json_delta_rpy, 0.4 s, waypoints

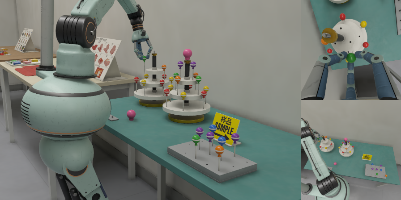R 502 359 250, 5 -30 -95, -71 66 -25, 21, tips 0 -18 146, 17 10 146, -15 8 146. Base. Camera -503 -1315 499, 51 82 -24, 85 -53 0

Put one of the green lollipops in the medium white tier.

{"arm": {"position": {"x": 30.7, "y": 8.7, "z": -8.5}, "rotation": {"roll": 0.3, "pitch": -0.6, "yaw": 1.0}, "grip": 0.04, "thumb": {"thumb_x": 1.0, "thumb_y": 9.0, "thumb_z": -4.0}, "index": {"index_x": -9.7, "index_y": -7.8, "index_z": -5.2}, "middle": {"middle_x": 7.7, "middle_y": -5.5, "middle_z": -3.7}}}
